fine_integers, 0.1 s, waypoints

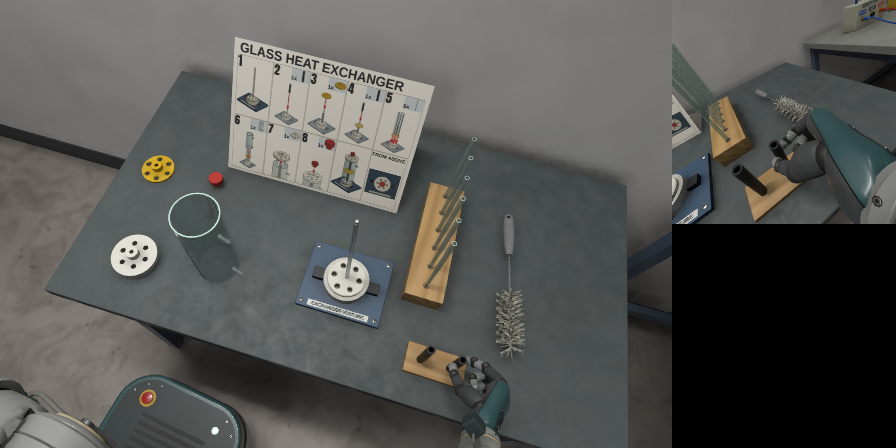R 418 -584 85, 54 57 -62, 73 -69 0, 5, tips 15 33 125, 16 61 126, 6 44 74, -10 40 66, -22 39 60. Base. Camera 184 -397 918, 43 14 -89, 39 -92 4
41814,-58447,8487,-23473,-10111,-11397,483,1500,3256,12456,1570,6125,12563,615,4354,7414,-1005,4020,6631,-2154,3909,5982,0,0,0

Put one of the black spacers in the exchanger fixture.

41776,-58433,8457,-23491,-10000,-11401,0,1694,4571,12033,1775,4879,12136,615,4354,7115,-1005,4020,6432,-2056,3909,5783,0,0,0
